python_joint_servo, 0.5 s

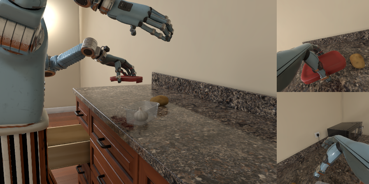R joints -16 147 55 143 -108 75 -5, 446 -128 1236, 58 50 -65, 65 -76 -2, 108, tips 16 23 126, 25 155 127, 7 155 127, -11 156 122, -28 156 103. L joints 22 61 -12 134 26 -83 84, 520 248 1028, 23 -32 -92, -90 -44 -7, 96, tips 16 -33 128, 24 -145 128, 7 -145 127, -11 -146 123, -27 -152 106. Torso joints 413. Camera 46 -848 1182, 44 88 -19, 90 -44 3
right.servo_j([-0.273, 2.560, 0.956, 2.494, -1.890, 1.305, -0.086])
right.gripper.move(0.108)
right.move_thumb(0.016, 0.023, 0.126)
right.move_index(0.025, 0.155, 0.127)
right.move_middle(0.007, 0.155, 0.127)
right.move_ring(-0.011, 0.156, 0.122)
right.move_little(-0.028, 0.156, 0.103)
left.servo_j([0.383, 1.061, -0.215, 2.345, 0.457, -1.444, 1.460])
left.gripper.move(0.096)
left.move_thumb(0.016, -0.033, 0.128)
left.move_index(0.024, -0.145, 0.128)
left.move_middle(0.007, -0.145, 0.127)
left.move_ring(-0.011, -0.146, 0.123)
left.move_little(-0.027, -0.152, 0.106)
torso.move(0.413)

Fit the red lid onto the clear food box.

right.servo_j([-0.275, 2.561, 0.955, 2.494, -1.892, 1.304, -0.085])
left.servo_j([0.458, 1.057, -0.314, 2.326, 0.718, -1.122, 1.155])
left.gripper.move(0.094)
left.move_thumb(0.016, -0.034, 0.128)
left.move_index(0.024, -0.144, 0.128)
left.move_little(-0.027, -0.153, 0.106)
